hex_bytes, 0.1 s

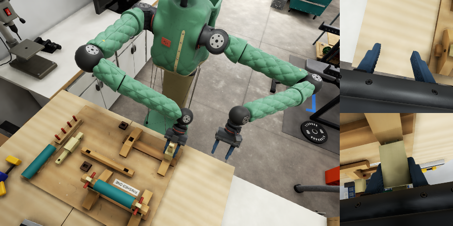R 88 912 363, -29 70 -65, 92 0 -40, 42. L 322 820 334, -22 82 -53, -92 0 39, 58. Base. Camera 1018, 8 83 56, 100 -10 0

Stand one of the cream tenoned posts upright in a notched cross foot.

8227F7828800800800B69800800800800800800795800800800
